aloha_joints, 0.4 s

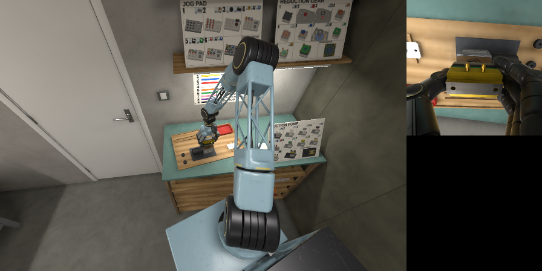R joints 33 52 20 108 -34 26 -70, 659 -185 1012, 1 2 -100, 16 99 2, 79, tips 0 -52 176, 30 44 178, 0 50 178, -30 43 178. Torso joints 768. Camera 11 169 1917, 59 -29 -75, -44 -90 0
[0.578, 0.904, 0.345, 1.880, -0.600, 0.457, -1.223, 0.52, 0.000, -0.052, 0.176, 0.030, 0.044, 0.178, 0.000, 0.050, 0.178, -0.030, 0.043, 0.178, 0.768]

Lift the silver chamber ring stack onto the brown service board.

[0.610, 0.851, 0.395, 1.868, -0.560, 0.538, -1.252, 0.42, 0.000, -0.040, 0.174, 0.030, 0.037, 0.177, 0.000, 0.043, 0.177, -0.030, 0.036, 0.177, 0.768]
